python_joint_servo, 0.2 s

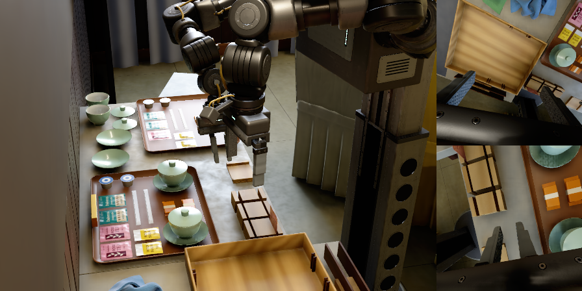R joints 73 16 -91 105 -68 -16 95, 440 -4 122, 0 35 -94, 98 -20 -7, 24. L joints 124 38 -131 88 -73 27 134, 564 387 345, 0 0 -100, 0 -100 0, 110. Torso joints 805. Base. Camera 1005 1289 949, -34 -80 -49, -92 39 0
right.servo_j([1.268, 0.283, -1.580, 1.830, -1.185, -0.282, 1.657])
right.gripper.move(0.024)
left.servo_j([2.168, 0.665, -2.280, 1.537, -1.275, 0.468, 2.346])
left.gripper.move(0.110)
torso.move(0.805)
base.move(0.000, 0.000, 0.000)

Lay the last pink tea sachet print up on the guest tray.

right.servo_j([1.276, 0.116, -1.579, 1.768, -1.218, -0.329, 1.756])
